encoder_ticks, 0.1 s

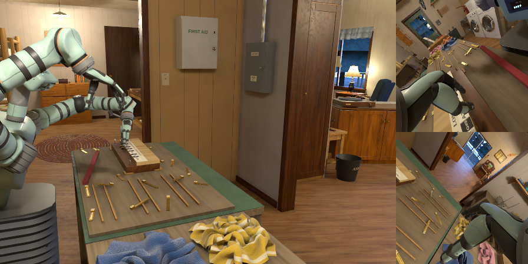R joints 66 136 -16 98 160 -102 45, 380 -410 366, 0 0 -100, 100 0 0, 81, tips 13 -10 103, 18 89 104, 3 90 105. L joints 104 67 -76 90 159 -85 -21, 527 134 103, -18 0 -98, 2 100 0, 14, tips 13 -20 105, 13 -58 106, 6 -36 62. Torso joints 132. Base. Camera 255 -1365 506, 40 89 -23, 91 -40 1
2803,3598,1872,3168,3865,892,2556,81,13,-10,103,18,89,104,3,90,105,3233,2805,1185,3073,3853,1080,1805,14,13,-20,105,13,-58,106,6,-36,62,132,0,0,2048

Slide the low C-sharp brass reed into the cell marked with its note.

2799,3598,1877,3169,3865,892,2558,81,13,-10,103,18,89,104,3,90,105,3232,2806,1186,3072,3854,1079,1803,14,13,-21,105,13,-58,106,6,-36,62,132,0,-53,2048
